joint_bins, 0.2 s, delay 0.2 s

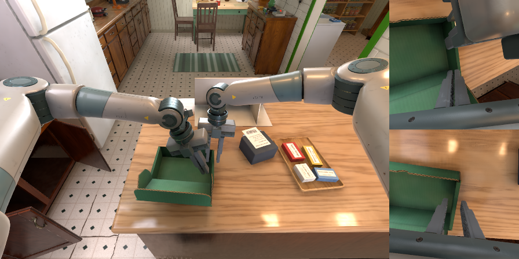R joints 94 16 -112 89 -71 73 68, 563 -38 88, -25 2 -97, -3 -100 -1, 30. L joints 86 30 -100 115 -91 57 82, 493 -6 113, -9 -40 -91, -1 -92 40, 4. Torso joints 846. Base. Camera 142 6 660, 71 5 -70, 7 -100 0

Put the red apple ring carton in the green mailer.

130 141 127 132 116 134 81 59 137 142 123 135 129 143 122 14 127 128 128 128
